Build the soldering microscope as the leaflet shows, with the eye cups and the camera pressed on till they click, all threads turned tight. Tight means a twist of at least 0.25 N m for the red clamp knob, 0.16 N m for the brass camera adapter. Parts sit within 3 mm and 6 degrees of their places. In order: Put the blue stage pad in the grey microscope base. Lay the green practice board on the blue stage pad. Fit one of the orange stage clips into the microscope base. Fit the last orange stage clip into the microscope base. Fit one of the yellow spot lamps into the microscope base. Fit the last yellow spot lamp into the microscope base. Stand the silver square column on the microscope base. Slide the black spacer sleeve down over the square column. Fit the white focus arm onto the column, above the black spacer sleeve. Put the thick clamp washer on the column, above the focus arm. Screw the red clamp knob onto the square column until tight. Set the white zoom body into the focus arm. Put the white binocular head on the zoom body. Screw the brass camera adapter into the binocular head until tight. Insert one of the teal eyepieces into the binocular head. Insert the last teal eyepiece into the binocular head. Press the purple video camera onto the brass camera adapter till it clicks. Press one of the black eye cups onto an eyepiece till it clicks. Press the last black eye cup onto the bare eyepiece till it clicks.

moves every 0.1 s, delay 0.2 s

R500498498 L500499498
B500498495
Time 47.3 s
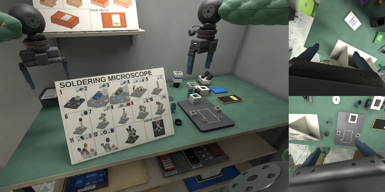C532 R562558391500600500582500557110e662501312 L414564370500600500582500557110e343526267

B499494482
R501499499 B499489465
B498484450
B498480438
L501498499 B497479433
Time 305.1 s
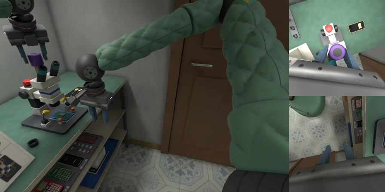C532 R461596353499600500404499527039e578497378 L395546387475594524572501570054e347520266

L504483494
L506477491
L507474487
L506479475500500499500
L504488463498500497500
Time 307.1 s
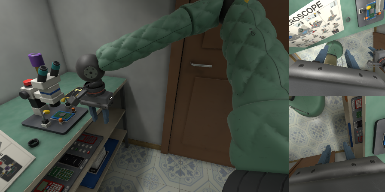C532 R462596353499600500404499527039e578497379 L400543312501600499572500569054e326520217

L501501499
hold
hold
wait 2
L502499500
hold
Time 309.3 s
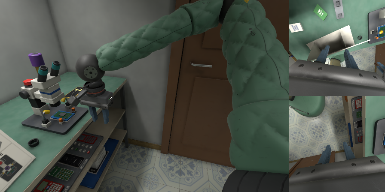C532 R462596353499600500404499527039e578497379 L356549308501600499571500570049e320533194

L479555497500528500500e496527488
L487557495501526501500e497527489
L489559493501520501500e498526488
L486557491500511501500e499522488
L475552491500496500500
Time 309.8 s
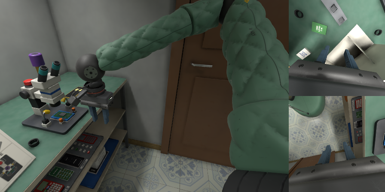C532 R462596353499600500404499527039e578497379 L339578306501600500596499528049e319546185

L464543491500482500500
L454534494500472501500
L448528497500466501500
L444523500500463501500
L443517503501462501500e499503509
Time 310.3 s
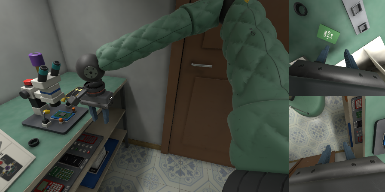C532 R462596353499600500404499527039e578497379 L321603302501600499586500550049e319556177

L446511505501464501500
L449506506500465501500
L459503505500471500500
L467501505500477501500
L477499504500485501500
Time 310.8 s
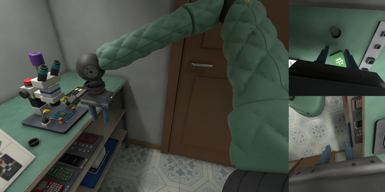C532 R462595353499600500404499527039e579497379 L292611304501600500538500593049e319558179

L485499503500490501500
L494498501501495501500
hold
hold
hold
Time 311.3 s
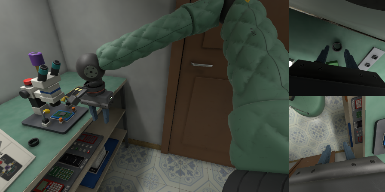C532 R462595353499600500404499527039e579497379 L283612305500600500517500599049e318558183

hold
hold
hold
L502497501
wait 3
L501505499499500500500
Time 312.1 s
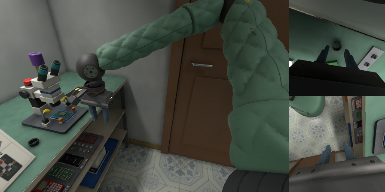C532 R462595353499600500404499527039e579497379 L283611306500600501517499598049e318558183

L501511500
L501515500
L501514500
L501511499
L502506500
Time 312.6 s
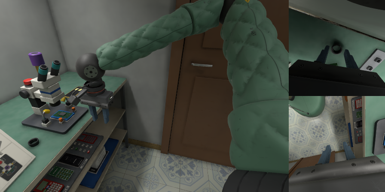C532 R462595353499600500404499527039e579497379 L283617306500600500517500598049e318560184

L502502500
hold
L501498499500500500476
hold
hold
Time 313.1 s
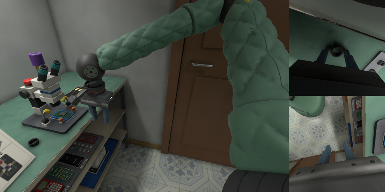C532 R462595353499600500404499527039e579497379 L283620306500600500517500598049e318561184

hold
hold
hold
Le499496507
Re493499503 Le500489508
Le500485508
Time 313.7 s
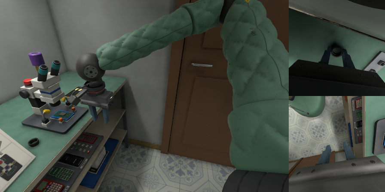C532 R462596353499600500404499527039e579497379 L283620306500600500517500598034e318561184

Le500484509
L501498500e500485510
Le500485511
Le501483509
Le501483510
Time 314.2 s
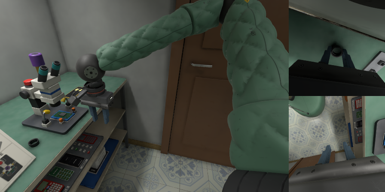C532 R462596353499600500404499527039e578497379 L283620306500600500517500598034e318553184

Le501485510
Le501488509
hold
hold
hold
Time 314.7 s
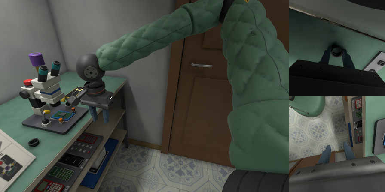C532 R462596353499600500404499527039e578497379 L283620306500600500517500598034e319545186

L503490501500500501500
L506482503501499502500
L517480511501498504500
L529482519502498505500e501489514
L539486526502498506500
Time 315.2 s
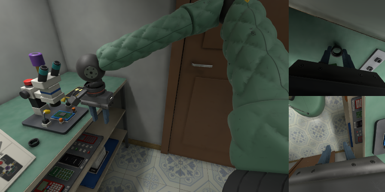C532 R462596353499600500404499527039e579497379 L284616307498600500516500599034e319543185

L545489529501498505500
L547491530501498504500
L546489531502499504500
L545485532502499504500e503488535
L544482532501499504500e505484539
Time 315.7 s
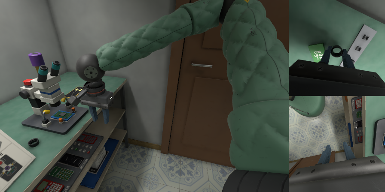C532 R462596353499600500404499527039e578497379 L305611321489599503513499599034e320538193

L544478532501500504500e506485540
L542475532502500504500e507486539
L539471532502500504500e509484539
L536470531501500504500e511483540
L535468530501501504500e512483540
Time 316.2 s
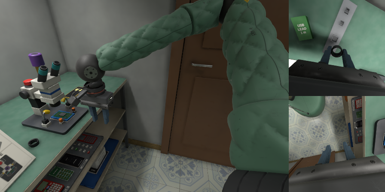C532 R462596353499600500404499527039e578497379 L327601338481598505512497599034e322530209

L536465529501501504500e514481539
L537463527501500504500
L537462525502499504500
L538461522502499504500
L539463518502499504500e518479531
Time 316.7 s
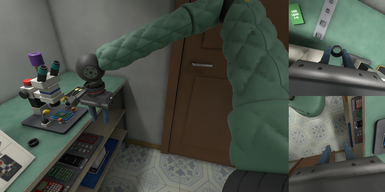C532 R462596353499600500404499527039e578497379 L344585352475597507513496599034e328519226

L541462515502498504500e520477530
L542463512502497504500e520478528
L544463511502497504500e521479527
L544464509502497503500e522479526
L543465507502497503500e523479525
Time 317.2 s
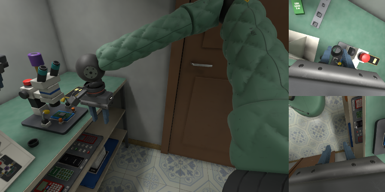C532 R462596353499600500404499527039e578497378 L367564363467594509509493599034e338506238

L544466507502498504500e524480525
L547467507503498504500e527479526
L548470507503498504500
L546476509502498505500
L545484511502498505500
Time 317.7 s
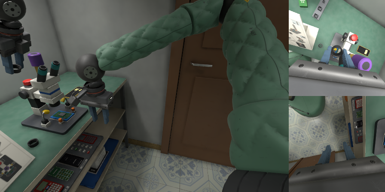C532 R462596353499600500404499527039e578497378 L391547367460591512505490599034e350492249

L538495512502499505500
L526505511502500505500
L512510507501501504500
L501510503501501503500e505504511
L498505500
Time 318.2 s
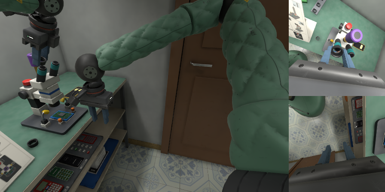C532 R461596353499600500404499527039e577497378 L410543374451586514505487599034e363485261

hold
hold
L500499499
hold
hold
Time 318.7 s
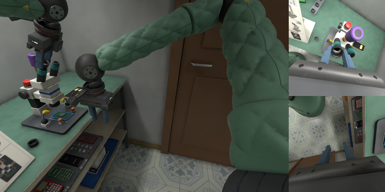C532 R461596353499600500404499527039e577497378 L410546374450585514506487599034e365485263

L498499497
L498499496
hold
hold
hold
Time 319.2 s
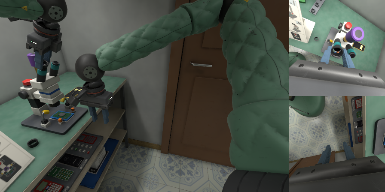C532 R461596353499600500404499527039e577497378 L409546374450585514506487599034e365485263

L499499499
L498501500
L498502500
L498503500
L498503499
L497503499
L497502499
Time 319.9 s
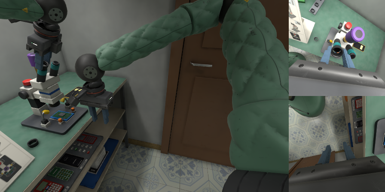C532 R461596353499600500404499527039e577497378 L409547375450585514506487599034e364486263

L497503499
L498503499
L497503499
L497504500
hold
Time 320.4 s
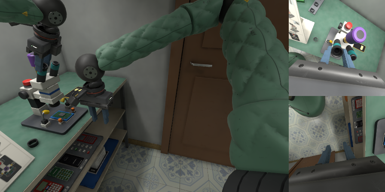C532 R461596353499600500404499527039e577497378 L407549375450585515506486599034e363487263

hold
L495505500
L495507500
L494509500
L493510501
L492511501
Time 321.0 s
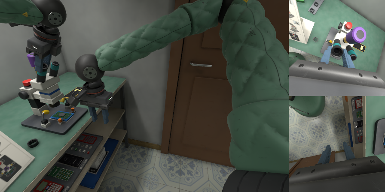C532 R461596353499600500404499527039e576497379 L407549375450585515506486599034e363487264

L491513501
hold
hold
hold
L494508500
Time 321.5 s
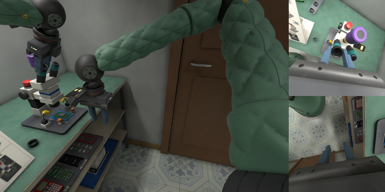C532 R460596353499600500404499527039e575497379 L406550376450585515506486599035e362488264

L496504500
L498501499
L500499499500500500512
L500499498
hold
hold
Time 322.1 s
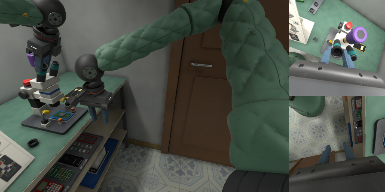C532 R461596353499600500404499527039e576497379 L407550375450585514506487599034e363488264

L501496497
L505491497
L508485495
L509482489
L506482480500500498500e499494492
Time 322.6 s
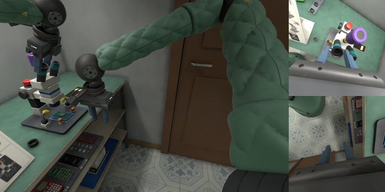C532 R461596353499600500404499527039e577497378 L408549375450585515506487599046e363487263

L500488467499500494500
R498499498 L495492456497499491500
R491503496500499499500 L491497449496499488500
R482508494500499499509 L491499447496500486500
R470514492500499500500 L491499446495500485500e466518459
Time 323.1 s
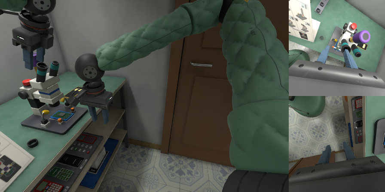C532 R461596353499600500404499527039e577497378 L409542362456589513505488599046e358484253

R460518490500498500500 L491499445495500485500e469518458
R453520490 L492498445495500485500e470521457
R449519491501498500500 L492498445495500485500e471524457
R446516492 L493498447495500485500e474524457
R445512492 L493499450496500487500
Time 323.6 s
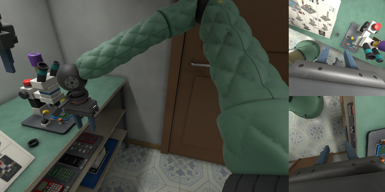C532 R445604349500600499403500525048e556497381 L405542335480598506503494600046e342492230

R445509494e440512497 L494502458497500491500
R445507496e442513495 L496505468498499494500
R445505498500499500500e445516494 L499508482
R447505499500498500500e448519494 L501509492499500499500
R455502499500496501500e456517493
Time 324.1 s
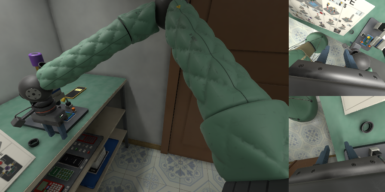C532 R416611346501600500403501523048e525501380 L402543312499600501502499600046e333502209

R463499498500496501500e464514493 L502501499
R475497498500496501500
R484496498
R493497499
R499498500
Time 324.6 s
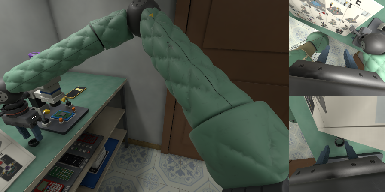C532 R393612345501600500402501518048e505506376 L402546310500600500502500600046e332503207

R501498501500499500500
hold
hold
hold
R502499499
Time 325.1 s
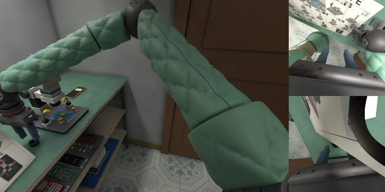C532 R391612345501600500401501516048e503507376 L402546310500600500502500600046e332503207

L503498501
L504498501
L504499501
hold
hold
R501499500
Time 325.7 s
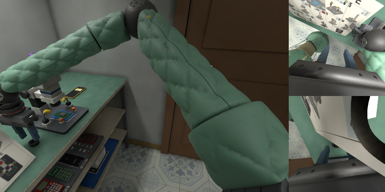C532 R391612345501600500401501516048e504507376 L402546311500600500502500600046e332503208

R502505500501501501500
R503511501
R503514501e494512503
R502515501e492512502
R501512500e493511502
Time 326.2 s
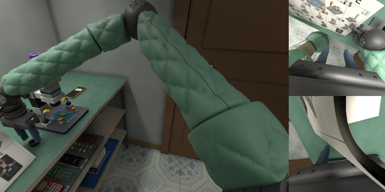C532 R392615346500600501401500517048e503508377 L402546311500600500502500600046e332503208

R501507499e494510502
R501502499e495508501
Re496507501
hold
R501498500500500501476
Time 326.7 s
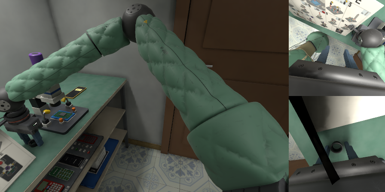C532 R392620346500600501401500517048e502511377 L402546311500600500502500600046e332503208

hold
hold
hold
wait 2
R502492500500502501500
R504484501500504502500
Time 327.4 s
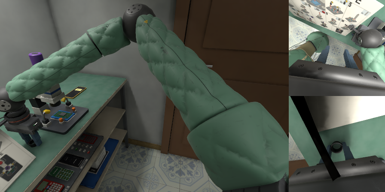C532 R392620346499600501401499517034e502511377 L402546311500600500502500600046e332503208

R513474505501506505500e519487502
R522467508502507507500e533480504
R528461510502505508500e542481506
R530458512502501508500e547483506
R530457514502497508500e549487506
